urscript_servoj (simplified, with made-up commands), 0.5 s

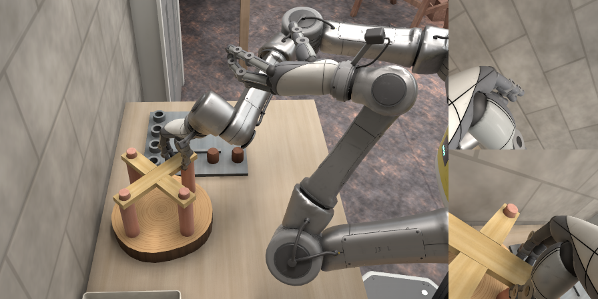R joints 88 30 -87 86 57 -88 114, 759 -40 186, 2 3 -100, 82 -58 0, 34, tips 14 24 134, 26 74 136, 7 74 135, -11 46 60. L joints 65 16 -18 142 10 -111 142, 552 52 605, 57 -82 11, -81 -53 24, 104, tips 9 10 133, 25 -112 135, 6 -113 135, -11 -113 131. Torso joints 702. Camera 514 772 1024, 11 -72 -69, -99 -15 0
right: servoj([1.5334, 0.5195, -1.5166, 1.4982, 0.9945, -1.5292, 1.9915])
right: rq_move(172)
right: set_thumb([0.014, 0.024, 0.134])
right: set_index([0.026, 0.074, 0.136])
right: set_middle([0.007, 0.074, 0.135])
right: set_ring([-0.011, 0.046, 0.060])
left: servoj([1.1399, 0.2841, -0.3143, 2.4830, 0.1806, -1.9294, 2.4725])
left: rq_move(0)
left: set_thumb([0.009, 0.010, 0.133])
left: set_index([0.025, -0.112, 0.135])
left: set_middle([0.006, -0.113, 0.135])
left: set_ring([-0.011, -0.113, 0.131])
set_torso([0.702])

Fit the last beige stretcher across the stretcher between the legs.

right: servoj([1.5318, 0.5193, -1.5164, 1.4955, 0.9924, -1.5272, 1.9907])
right: rq_move(168)
right: set_thumb([0.014, 0.023, 0.134])
right: set_index([0.026, 0.075, 0.136])
right: set_middle([0.007, 0.075, 0.135])
left: servoj([1.1390, 0.2842, -0.3141, 2.4819, 0.1807, -1.9277, 2.4721])
